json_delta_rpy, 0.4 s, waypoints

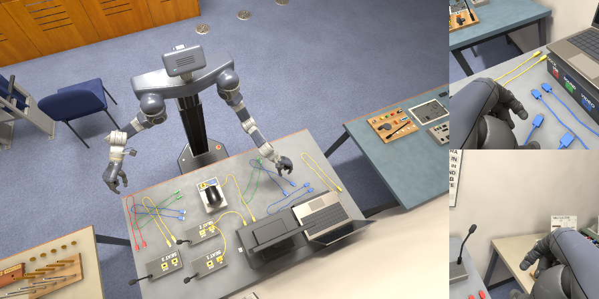R 412 -471 429, 47 -3 -88, 60 -72 34, 16, tips 15 25 124, 15 69 126, 6 44 74, -10 40 66, -21 39 60. L 582 375 180, 44 -6 -90, -13 -99 0, 19, tips 15 -23 124, 15 -71 126, 6 -43 74, -10 -40 66, -21 -39 59. Base. Camera 864 -130 1477, -40 16 -90, 38 93 0

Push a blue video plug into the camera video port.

{"right": {"position": {"x": -0.1, "y": -0.8, "z": -0.3}, "grip": 0.16, "thumb": {"thumb_x": 0.0, "thumb_y": -0.5, "thumb_z": -0.3}, "index": {"index_x": -0.2, "index_y": -0.4, "index_z": 0.0}, "middle": {"middle_x": -0.1, "middle_y": 0.2, "middle_z": 0.3}, "ring": {"ring_x": 0.0, "ring_y": 0.0, "ring_z": 0.2}, "little": {"little_x": 0.3, "little_y": 0.0, "little_z": 0.0}}, "left": {"position": {"x": 2.6, "y": 36.2, "z": -55.1}, "rotation": {"roll": -1.4, "pitch": -9.9, "yaw": 25.5}, "thumb": {"thumb_x": -0.6, "thumb_y": -0.3, "thumb_z": 0.3}, "index": {"index_x": -0.1, "index_y": 0.4, "index_z": 0.0}, "middle": {"middle_x": 0.0, "middle_y": -0.1, "middle_z": 0.2}, "ring": {"ring_x": -0.1, "ring_y": 0.1, "ring_z": -0.1}, "little": {"little_x": 0.4, "little_y": -0.1, "little_z": 0.1}}, "base": {"forward": -0.9, "left": 0.0, "turn_left": 0.0}}
